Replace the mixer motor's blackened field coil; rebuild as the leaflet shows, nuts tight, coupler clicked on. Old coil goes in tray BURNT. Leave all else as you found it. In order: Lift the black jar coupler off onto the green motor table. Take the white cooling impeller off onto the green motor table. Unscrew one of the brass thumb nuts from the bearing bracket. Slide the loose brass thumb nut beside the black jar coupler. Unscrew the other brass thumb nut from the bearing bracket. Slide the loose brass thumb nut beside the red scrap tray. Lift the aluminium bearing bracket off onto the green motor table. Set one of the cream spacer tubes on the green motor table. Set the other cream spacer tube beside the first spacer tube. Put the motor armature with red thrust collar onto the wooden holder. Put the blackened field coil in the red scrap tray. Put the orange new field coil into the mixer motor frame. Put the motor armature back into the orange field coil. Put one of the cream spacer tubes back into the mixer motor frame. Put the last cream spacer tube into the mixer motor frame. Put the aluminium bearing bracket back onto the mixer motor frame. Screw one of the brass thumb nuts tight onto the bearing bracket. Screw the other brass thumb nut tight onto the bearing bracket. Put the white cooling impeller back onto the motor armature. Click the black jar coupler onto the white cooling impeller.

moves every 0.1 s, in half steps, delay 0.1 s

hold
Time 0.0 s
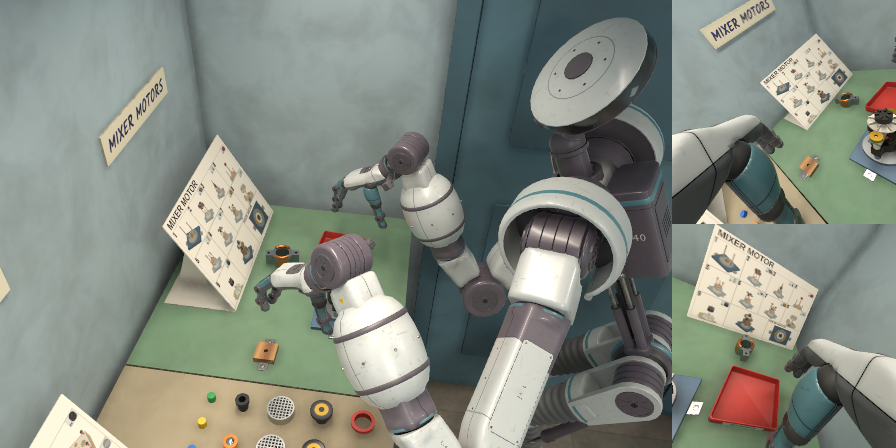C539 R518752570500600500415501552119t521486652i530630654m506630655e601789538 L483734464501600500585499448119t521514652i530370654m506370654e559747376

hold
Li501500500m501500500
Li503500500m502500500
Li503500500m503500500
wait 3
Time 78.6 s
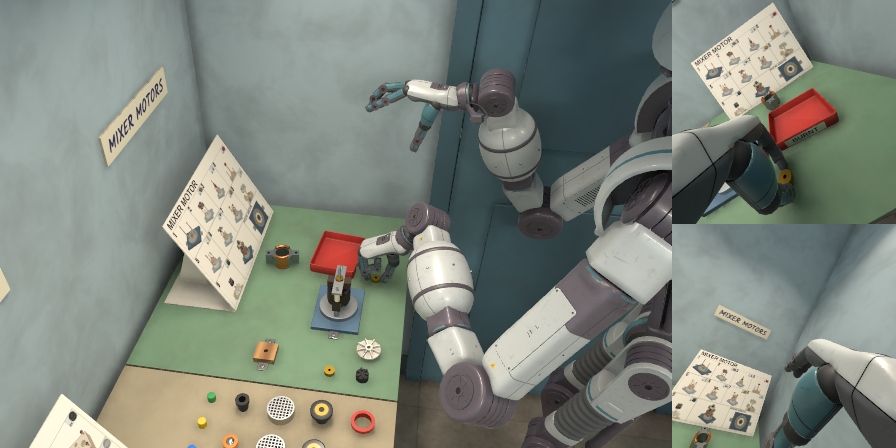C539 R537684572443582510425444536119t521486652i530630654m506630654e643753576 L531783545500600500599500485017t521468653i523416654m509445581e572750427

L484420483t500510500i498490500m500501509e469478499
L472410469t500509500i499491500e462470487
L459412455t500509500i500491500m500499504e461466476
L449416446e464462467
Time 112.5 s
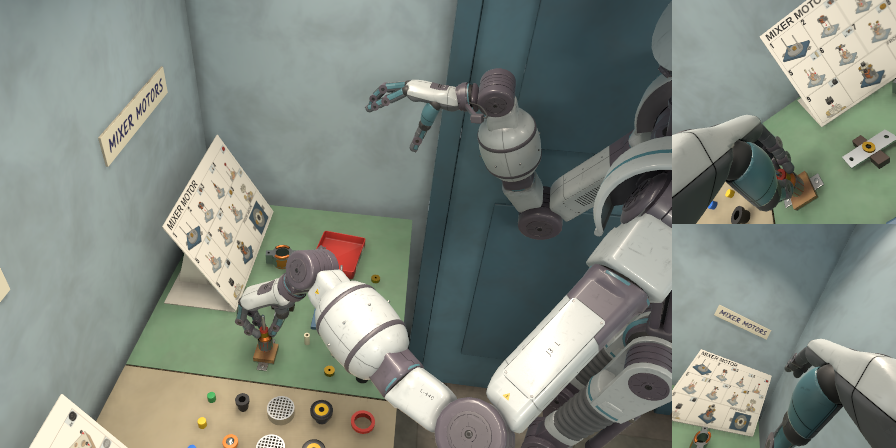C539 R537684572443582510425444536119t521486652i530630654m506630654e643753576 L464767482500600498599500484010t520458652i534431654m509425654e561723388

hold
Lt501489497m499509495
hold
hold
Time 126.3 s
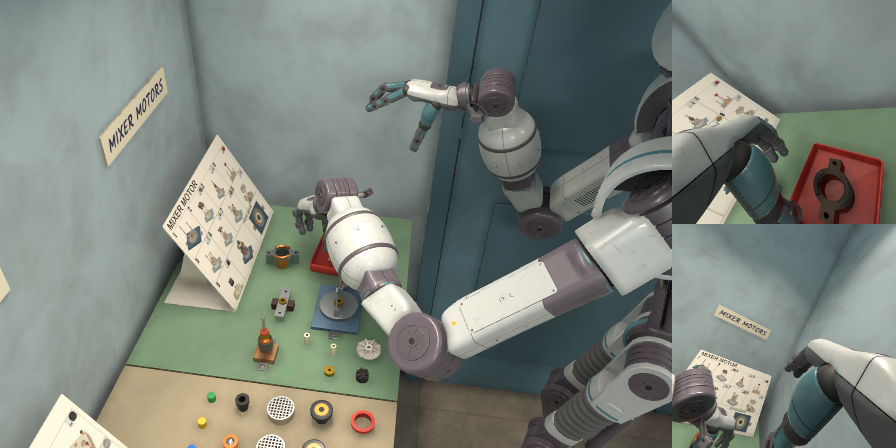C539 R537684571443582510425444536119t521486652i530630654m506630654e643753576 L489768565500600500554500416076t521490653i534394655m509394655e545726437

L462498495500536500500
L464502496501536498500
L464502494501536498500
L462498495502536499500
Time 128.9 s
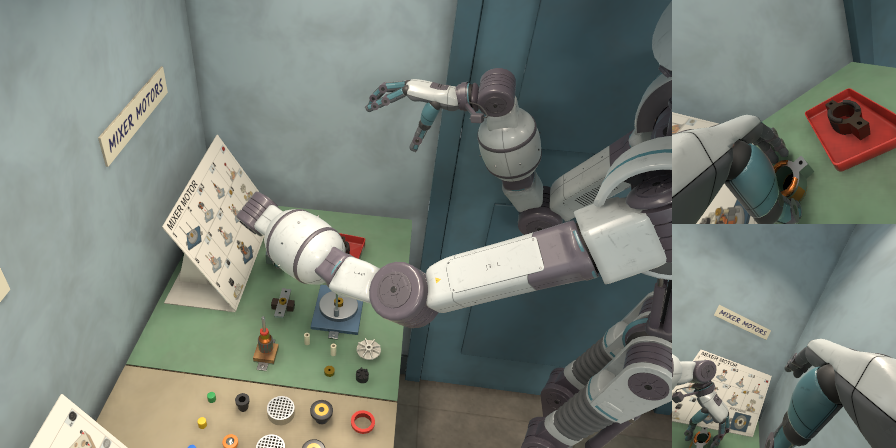C539 R537684572443582510425444536119t521486652i530630654m506630654e643753576 L467780562501600500485500401071t521487653i534396655m509396655e538714458

L500500500
hold
hold
hold
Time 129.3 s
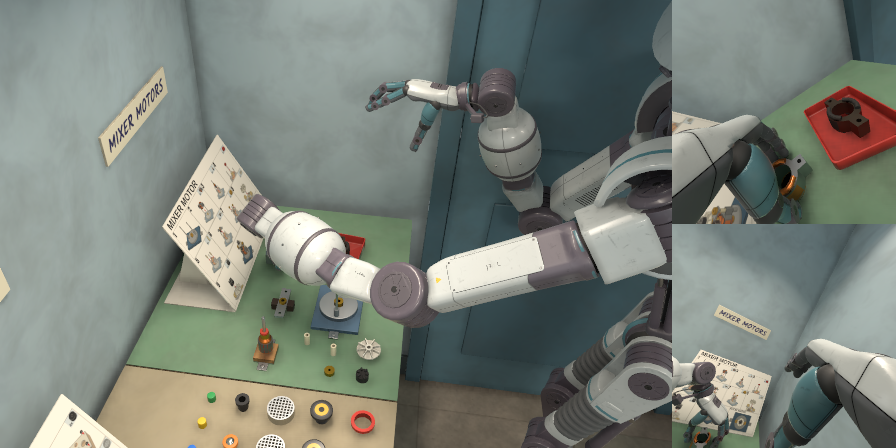C539 R537684572443582510425444536119t521486652i530630654m506630654e643753576 L467781562500600500485500401071t521488653i534396655m509396655e538714458

L500502500t500497500i500503500m500504500
Lt500493500i500507500m500507500
Lt500490500i500509500m500510500
Lt500489500i500511500m500511500
Lt500501500i500511500m500511500
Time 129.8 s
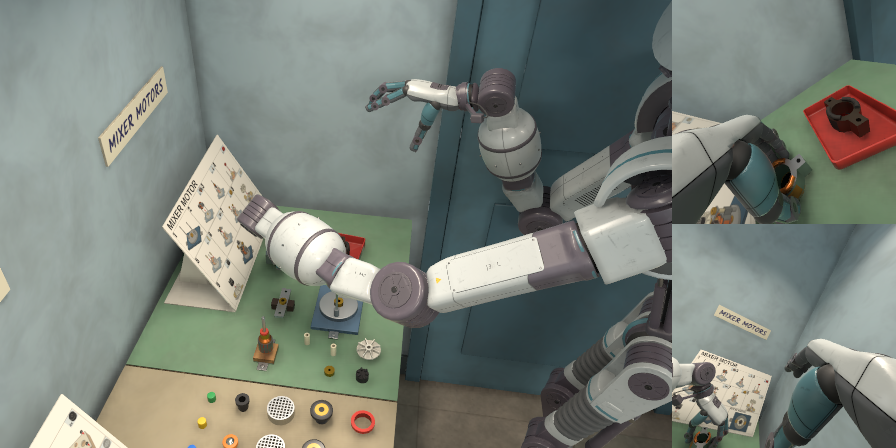C539 R537684572443582510425444536119t521486652i530630654m506630654e643753576 L467781562500600500485500401056t521481653i534404655m509405655e538714458

Lt500504500i500506500m500506500
Lt500496499i500502499m500503498
Lt501480497i499505498m500505497
Lt502469494i499511497m500510496
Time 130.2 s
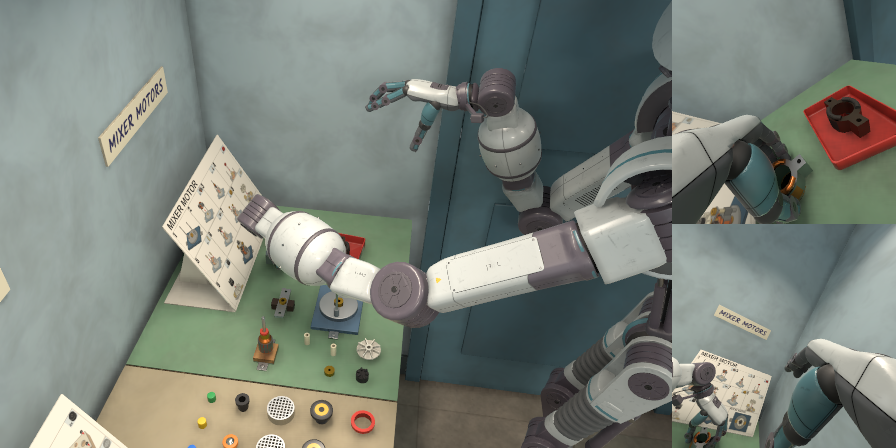C539 R537684572443582510425444536119t521486652i530630654m506630654e643753576 L467781562500600500485500401050t521482653i534411654m509410654e538714458

Lt502468493i498514497m500513496
Lt502469493i498516497m500515496
hold
Lt503469493
L500492500
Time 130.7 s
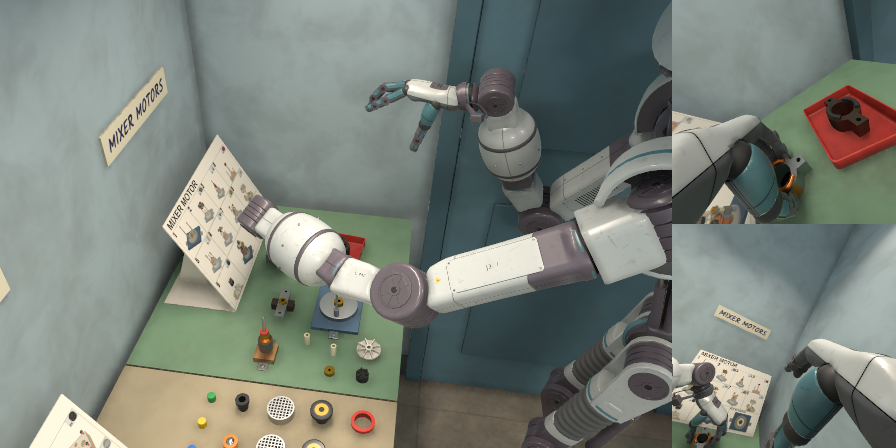C539 R537684572443582510425444536119t521486652i530630654m506630654e643752576 L467781562500600500485500401047t521478653i534412655m509410654e538714458

L502482499500498500500
L507462492499486502500
L516448482499474502500e495504424
L524442469500466500500
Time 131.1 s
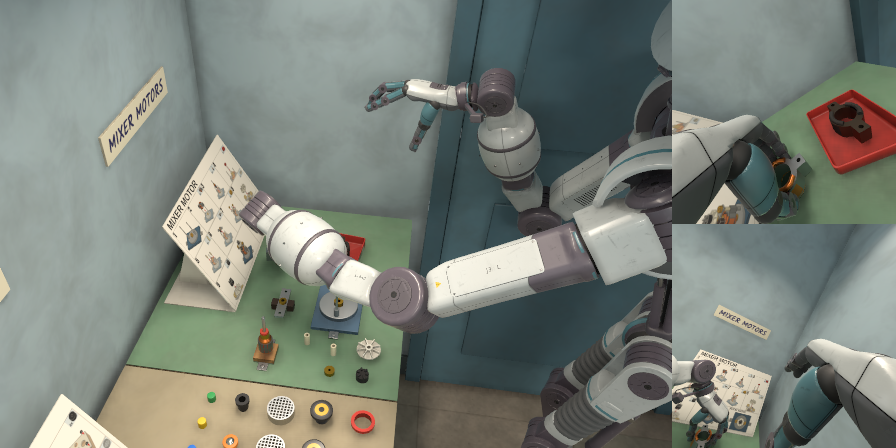C539 R537684572443582510425444536119t521486652i530630654m506630654e643753576 L468775561500600500494500400047t521478653i534412655m509410655e537715451

L530444463502464499500
L534450462502462499500
L534456462500462500500
L536458463500464500500
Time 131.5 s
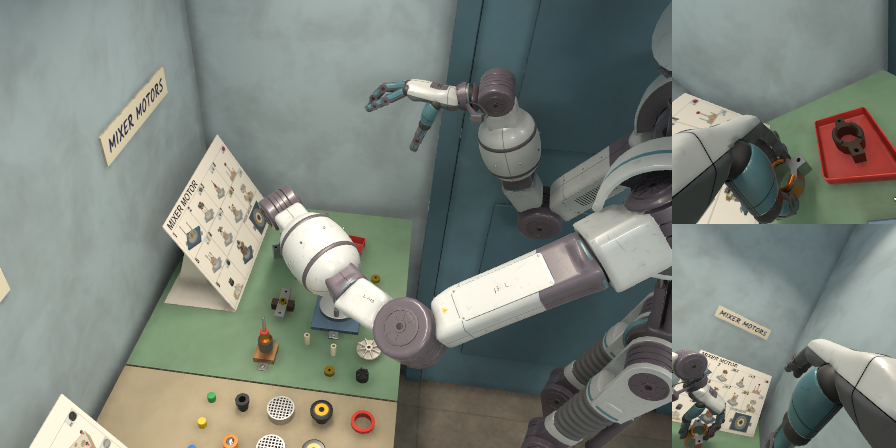C539 R537684571443582510425444535119t521486652i530630654m506630654e643753576 L475765553500600500520500402047t521478653i534412655m509410655e539716432

L537458461501464498500
L537460459501464498500
L538462457501464498500
L538464457500464500500
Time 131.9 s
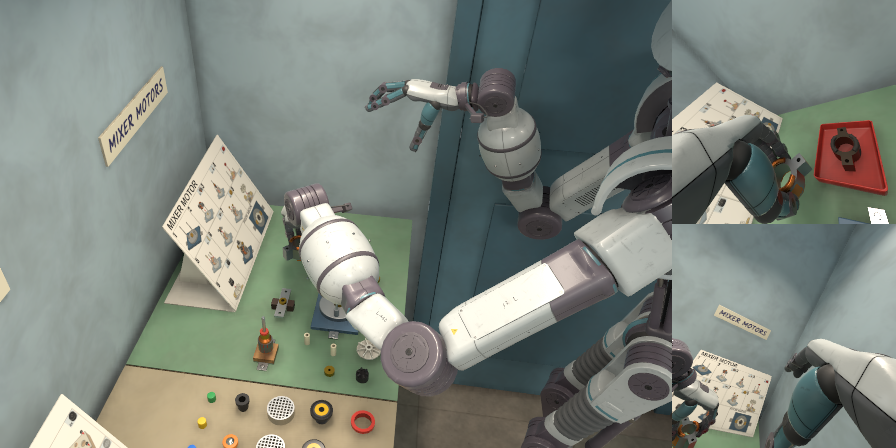C539 R537684572443582510425444535119t521486652i530630654m506630654e643753576 L483757545500600501544501410047t521478653i534412655m509410655e542717418

L538466457500464500500
L540466457499464498500
L540468455499464498500
L540470455500464500500
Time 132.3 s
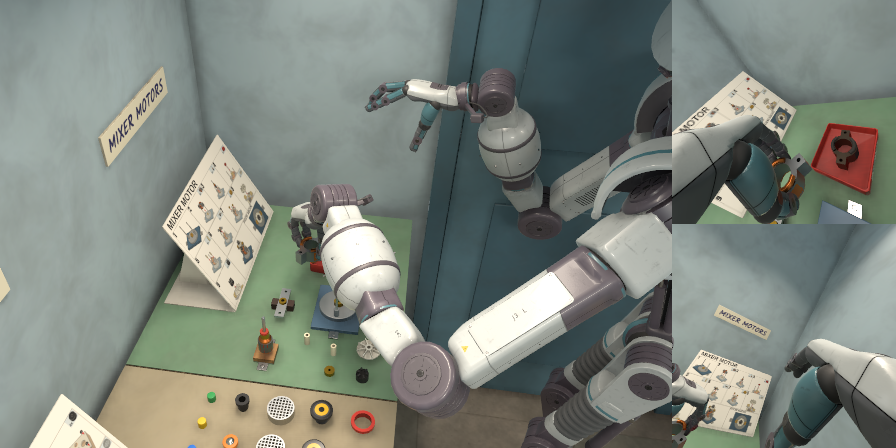C539 R537684572443582510425444536119t521486652i530630654m506630654e643753576 L490751536500600501566501425047t521478653i534412655m509410655e545717408

L541472454500464500500
L543476454498464499500
L543478452498462499500e513498470
L543484452499462498500
